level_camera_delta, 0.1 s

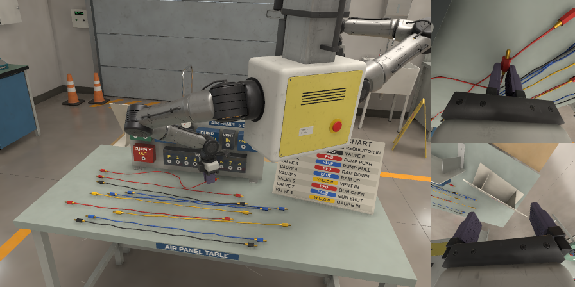R 500 302 1432, 0 100 0, 91 0 42, 94. L -7 765 1248, 6 100 3, 44 0 -90, 13. Base. Camera 828, 1 43 90, 100 -3 0

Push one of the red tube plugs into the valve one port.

R500500500500500500500 L468495503500482500487 B500500500
